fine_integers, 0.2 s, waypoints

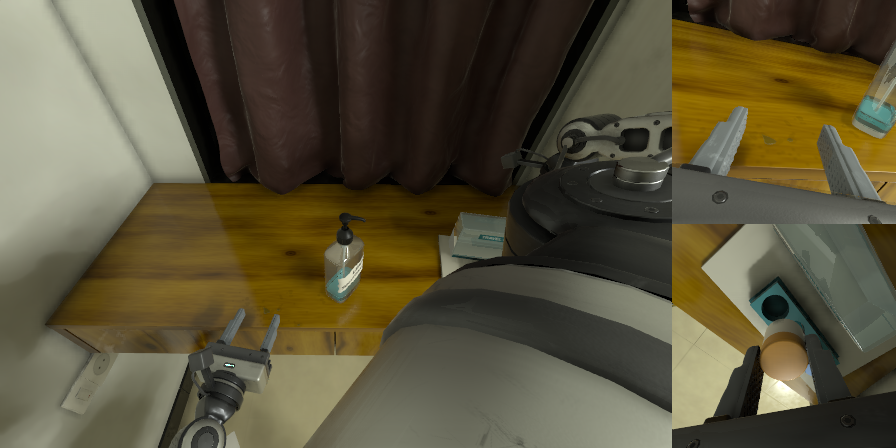R 73 -595 925, 0 0 -100, 12 -99 0, 36. L 383 -150 812, 52 -84 -17, -85 -53 0, 62. Base. Head -48 45. Camera 94 -60 1338, 47 -52 -71, -74 -67 0
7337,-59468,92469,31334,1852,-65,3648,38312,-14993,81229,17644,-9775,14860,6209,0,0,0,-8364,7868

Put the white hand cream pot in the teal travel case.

7816,-58366,88369,31390,1880,-30,2867,38317,-15034,81207,17651,-9782,14857,6209,-33,-2,0,-8358,7868
